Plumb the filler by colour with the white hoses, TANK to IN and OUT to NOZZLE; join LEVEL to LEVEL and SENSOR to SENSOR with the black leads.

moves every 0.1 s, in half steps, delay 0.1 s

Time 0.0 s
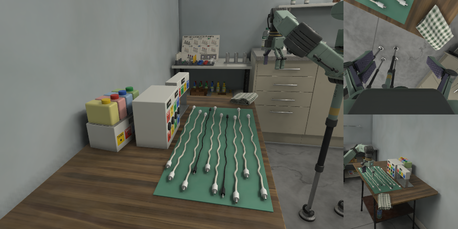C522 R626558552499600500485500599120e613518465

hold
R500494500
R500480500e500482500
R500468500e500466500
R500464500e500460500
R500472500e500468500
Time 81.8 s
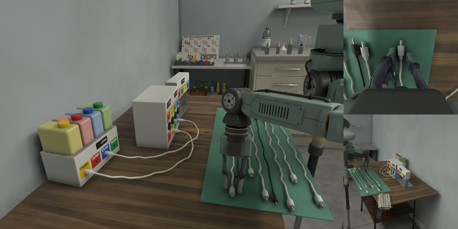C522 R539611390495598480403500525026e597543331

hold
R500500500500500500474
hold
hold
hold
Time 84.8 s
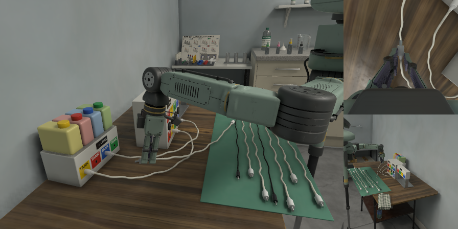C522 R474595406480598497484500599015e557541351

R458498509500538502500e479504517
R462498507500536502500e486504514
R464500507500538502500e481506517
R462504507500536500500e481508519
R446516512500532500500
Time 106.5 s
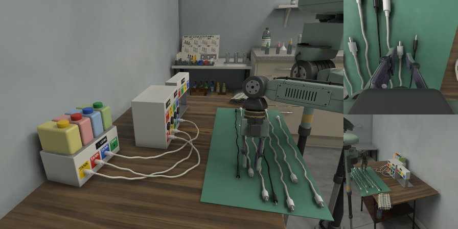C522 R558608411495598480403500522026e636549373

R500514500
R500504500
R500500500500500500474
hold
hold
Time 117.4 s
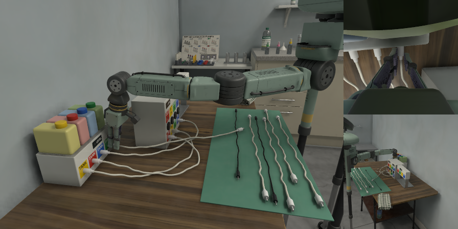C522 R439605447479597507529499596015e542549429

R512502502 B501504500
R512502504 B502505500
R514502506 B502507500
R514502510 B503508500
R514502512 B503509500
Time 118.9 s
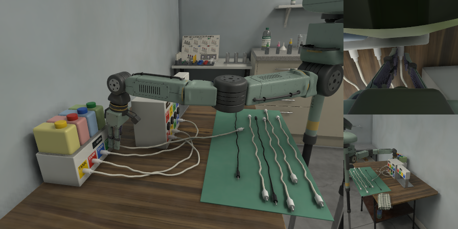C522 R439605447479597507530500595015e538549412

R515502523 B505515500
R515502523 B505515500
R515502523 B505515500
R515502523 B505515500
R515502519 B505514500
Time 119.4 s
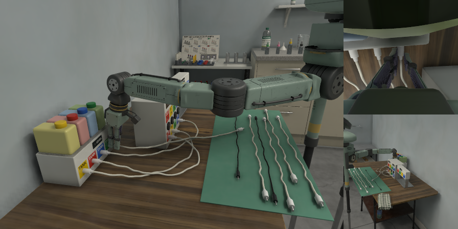C522 R439605447479597507530499595015e535549405

R515502519 B505513501
R514502514e496492506 B504512501
R514502512 B504511500
R512502508 B504510500
R510502508 B503509500
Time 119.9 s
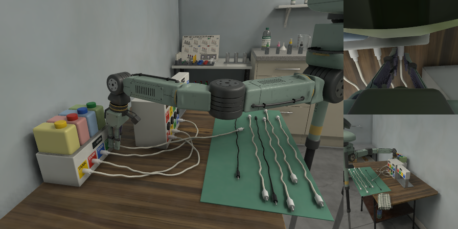C522 R440605447479597508530499595015e533549400

R510504506 B502507500
R508504502 B502506500
R508502500 B502505500
R508502496
B501501500
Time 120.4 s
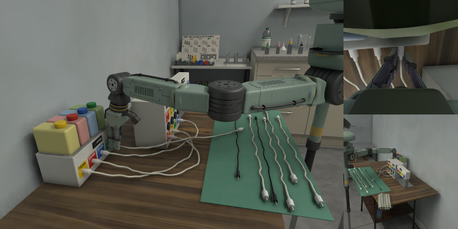C522 R440604446479597508530499595015e531549397

R506502492
hold
hold
R502498502500490498500
R502498506500480496500
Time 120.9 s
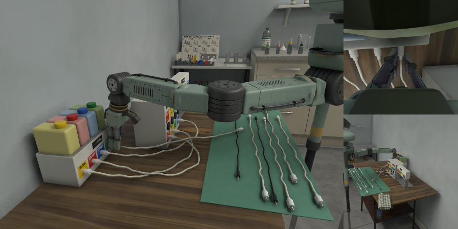C522 R440604446479597508530499595015e531549397

R498498504498486496500
R490500502498494498500
R466500509500494500500
R445502514
R464502509500496506500
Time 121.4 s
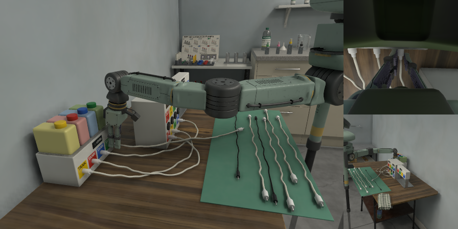C522 R439604448483598505520498598015e529549404

R492498498
R506498494
R508496494
hold
hold
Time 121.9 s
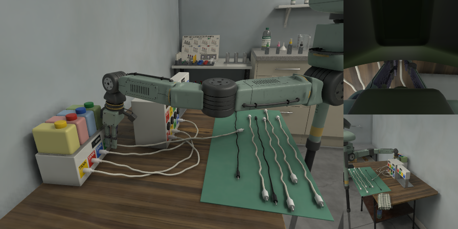C522 R436605449480598505519499598015e529549405

R502498500500500500500
hold
hold
R502498498
R500500500
hold
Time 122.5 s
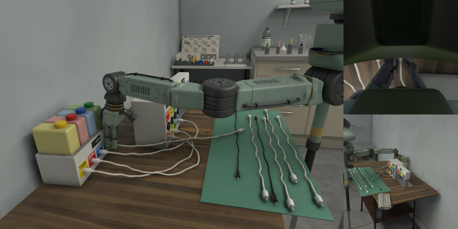C522 R436605449480598505519499598014e529549405

hold
hold
R500500500500500500511
hold
hold
hold
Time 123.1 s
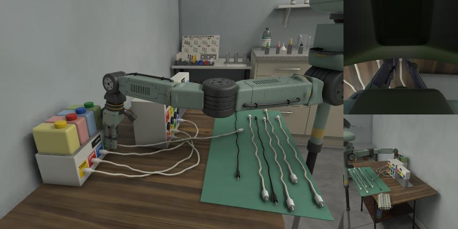C522 R436605449480598505519499598020e529549405

hold
R510480496
R526452491500502498500
R547446486500512498500
R561464484500526500500
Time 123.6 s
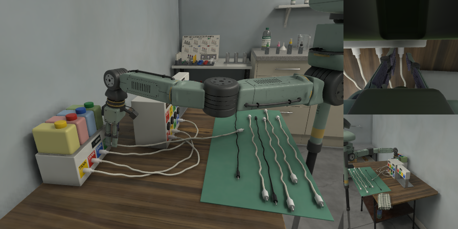C522 R438600448480598505519499598026e530547402

R565484484500534500500e529498425
R565496484500538500500e530500431
R567500484500540498500e530506437
R565500484500538498500e532510443
R565500484500538498500e532508447
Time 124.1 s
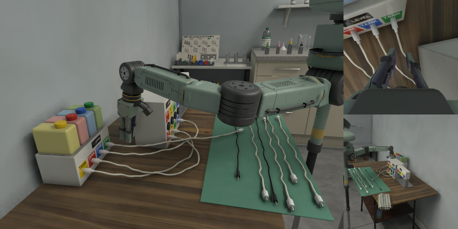C522 R455595444482598510547499588026e537547383

R567504486500538498500e532512451
R566500490502540498500e530508455
R568500494500540498500
R568500498500538500500
R566500502500538500500
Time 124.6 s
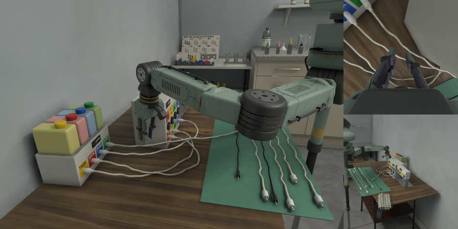C522 R475595441487598516577500563026e548550367

R568500506500538498500e521508477
R570500512500538498500e521502477
R569500518500538498500
R569500522500538498500
R571498530502540500500
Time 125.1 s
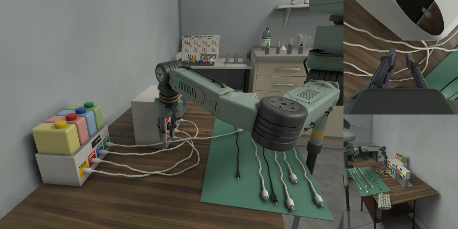C522 R492595443493598519593500536026e552551362

R573502535502538500500e504508498
R571500536500536498500e500500500
R571500538500538498500e496500504
R575502539500538498500
R575498539500538500500
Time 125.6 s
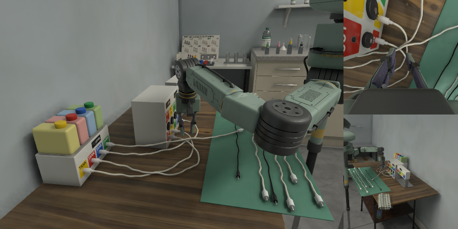C522 R513595453501598521600500497026e553553362

R575500541500538500500
R573500541500538500500
R573500539500538498500e481498519
R573500539500538498500e479494521
R573500539500538500500
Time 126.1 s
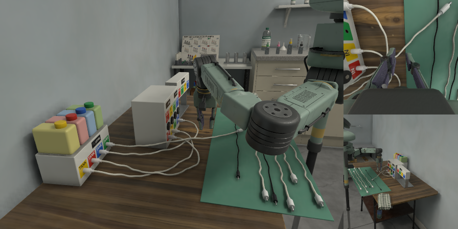C522 R533595464508598519593500463026e548553367

R575498541500538500500
R575500539500538500500
R571500536500538498500
R571500538502538498500e468500547
R573500541502538498500e468494555
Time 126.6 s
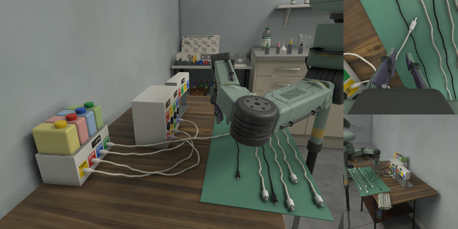C522 R553595474514598515574500433026e540554378

R573500537500536500500
R571500536500536500500
R559502532500532500500
R543498524500522500500
R524498511502512498500
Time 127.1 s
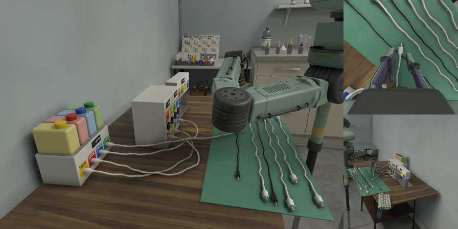C522 R569595483517598510551500414026e533553392

R510500504
hold
hold
hold
hold
R490524496500500500496
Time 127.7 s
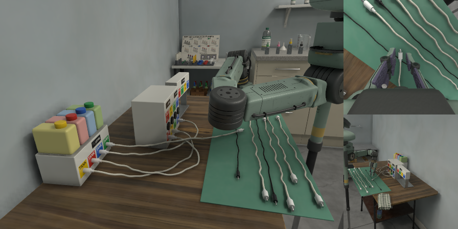C522 R572595485519598510546500411026e532553395

R480550491
R476560491
R480556493
R490544496
R496536496e506510494
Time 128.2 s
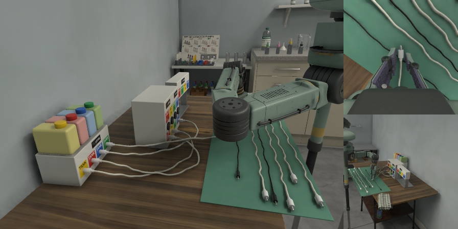C522 R568608483519598510546500411022e535562390

R490520494
R480506491
R486500494
hold
hold
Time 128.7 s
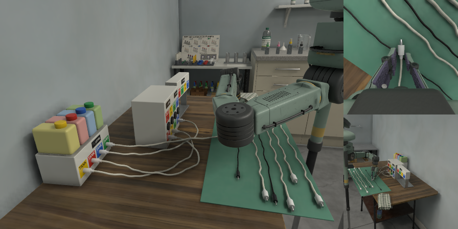C522 R565611482519598510546500411022e536562387

R500500500500500502478
hold
hold
hold
hold
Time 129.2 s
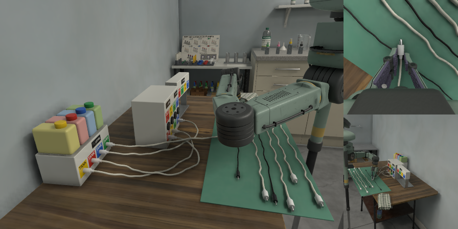C522 R565612481518598510546501411015e536562387

hold
hold
hold
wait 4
R500500502
hold
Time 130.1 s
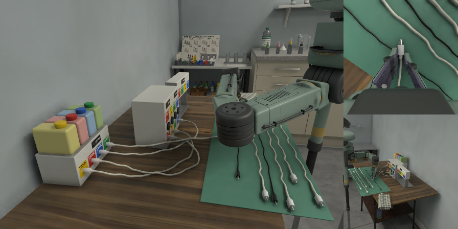C522 R565611482518598510546501411014e536562387

hold
hold
R498470500500496500500
R494442500500492500500
R484450499498482500500
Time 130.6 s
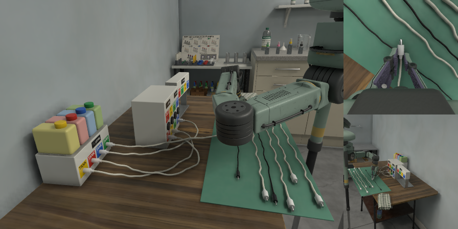C522 R564605482518598511549501413014e536559388

R474474501498470498500
R468488503500462498500e507488484
R468494501500462500500
R468494501500462500500
R468494501500462500500
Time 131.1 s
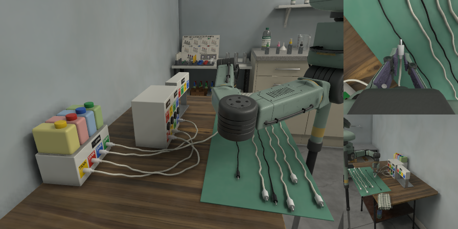C522 R558601482515598515571500430014e537556385

R470496501500462502500
R470496503500462502500
R468494503500462500500
R468494501500462500500e504488490
R468494501500462500500e504488490
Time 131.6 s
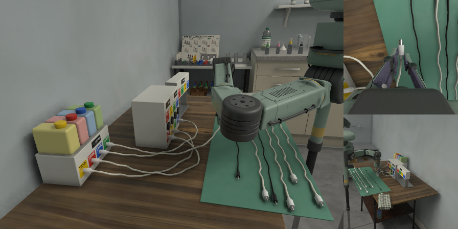C522 R549600483509598519591500460014e538555382

R470496501500462500500e502488496
R470496501500462500500
R470494501500462500500
R468492501500462500500
R470496501500464500500
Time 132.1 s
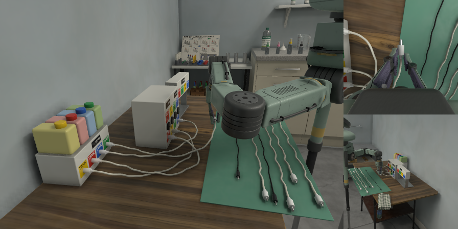C522 R541598483501598521600500495014e539552381

R470496501500464502500
R468494501500462502500
R470494501500462500500
R468496501500462500500e494484504
R470496501500464500500
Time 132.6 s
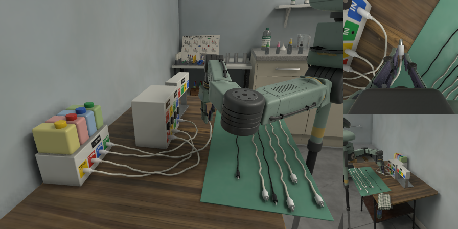C522 R532597483494598520595500530014e538551381

R470496501500464500500
R472498501500462500500
R474500501498462500500
R478500501498462500500
R482502501500462500500
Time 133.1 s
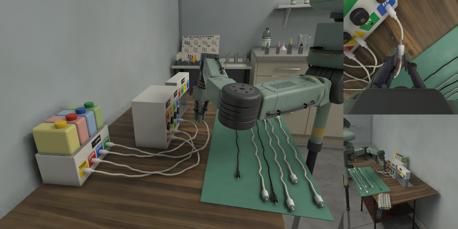C522 R524596483487598516577500564014e537548384

R484506499500462500500e496490508
R486510500500462500500
R488510502500462502500
R492514502500462500500
R494514502500464500500
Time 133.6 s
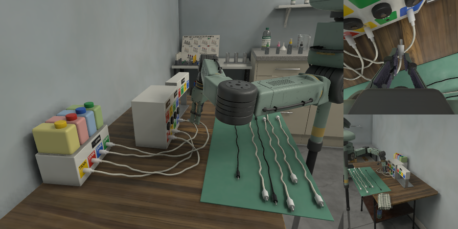C522 R521598484482598511553500585014e535546386

R490514502500464500500
R482516503500468500500e491502518
R472518507500474500500e491500518
R464518509500484500500e491500518
R464516511e494504514
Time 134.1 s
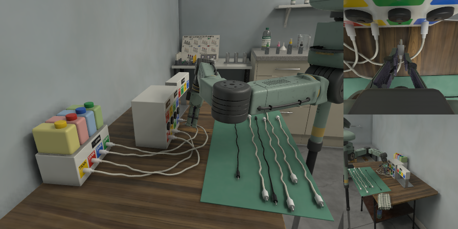C522 R516603485480598505526500596014e534547391

R476508507e498504506
R490502502e498502502
Re500500500
hold
hold
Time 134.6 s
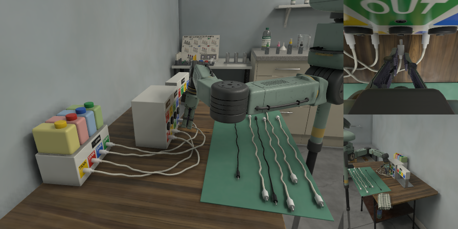C522 R511605486480598505525500597014e533548393

R492498502500498502500
R482498503500496502500
R482498505
R482500505
R470500509
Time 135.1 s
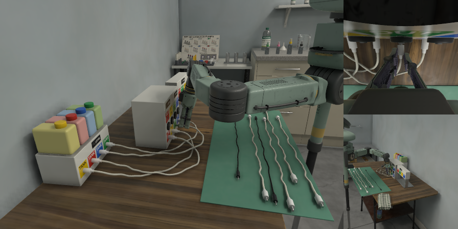C522 R508604487479598505524500597014e532548394

R458502513
R472502509502500502500
R490500502
R494500502
R496500502
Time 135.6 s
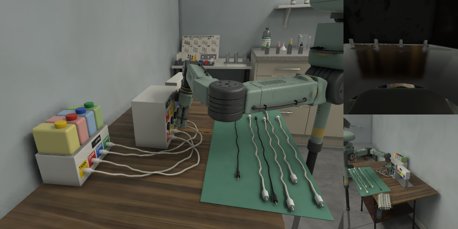C522 R505604487480598504524500597014e532549396

hold
hold
R500500500500500500500
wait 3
R500500500500500500511
hold
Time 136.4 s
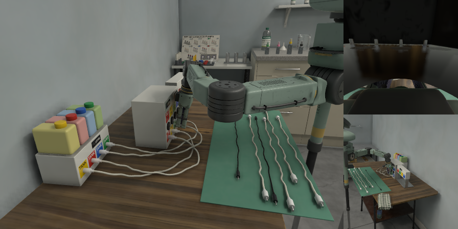C522 R505604487480598504524500597014e532549395

hold
hold
R502490500
R512464496502502502500
R520450495500508502500
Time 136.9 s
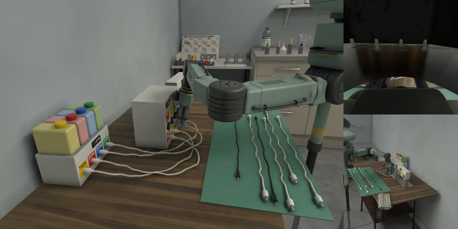C522 R505603487480598505524500597026e532548395

R528460493500522500500
R528480493498532498500
R528492493498536498500e506494486
R530498499496536498500e504492488
R538500505498536498500
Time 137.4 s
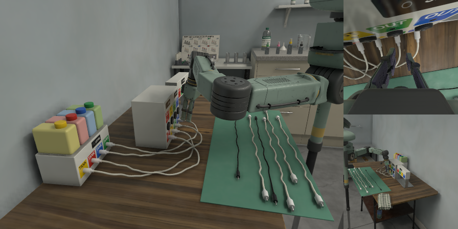C522 R513595486482598509549501587026e533544391

R550500514498536498500
R561500524498536498500
R571500534496536498500
R579500541496536498500e485494539
R581500543498536498500e486492544
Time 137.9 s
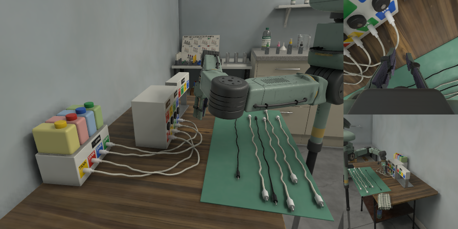C522 R528595492486598511573503568026e532545394

R586502545498536498500e484496547
R586502545498536498500e484504555
R584498545498536498500e486498564
R585502543498536498500e488500566
R585500543498536498500e490500570
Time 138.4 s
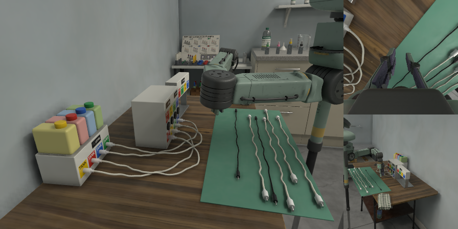C522 R551596504491599513592503540026e528544408

R584500545498536496500e493494576
R586500545498538496500e497498582
R585500543498536498500e501498584
R585500543498536498500
R583502543498536498500
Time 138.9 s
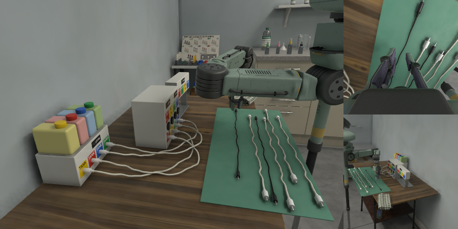C522 R576596516498599512600502504026e527543434

R583500543498536498500
R573500539498532498500
R555500528498524498500e514494557
R533500517500514498500
R516500509
